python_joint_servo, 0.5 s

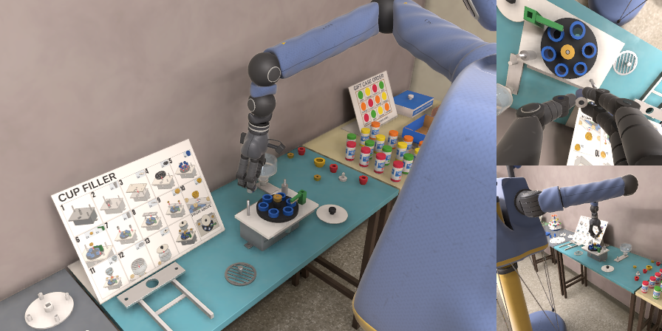R joints 99 34 -107 115 -72 -4 60, 702 -98 210, 11 6 -99, -35 94 2, 7, tips 0 -16 176, 15 14 178, -15 14 178. Torso joints 797. Base. Camera -128 696 961, 62 -59 -52, -69 -72 -1
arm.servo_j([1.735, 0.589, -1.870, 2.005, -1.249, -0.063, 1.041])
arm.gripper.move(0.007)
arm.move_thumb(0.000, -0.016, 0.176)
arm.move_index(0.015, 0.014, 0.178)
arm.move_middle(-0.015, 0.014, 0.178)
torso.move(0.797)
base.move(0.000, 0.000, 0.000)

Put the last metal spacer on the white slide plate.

arm.servo_j([1.761, 0.544, -1.903, 2.029, -1.217, -0.048, 1.108])
arm.gripper.move(0.000)
arm.move_thumb(0.000, -0.005, 0.171)
arm.move_index(0.015, 0.005, 0.174)
arm.move_middle(-0.015, 0.005, 0.175)
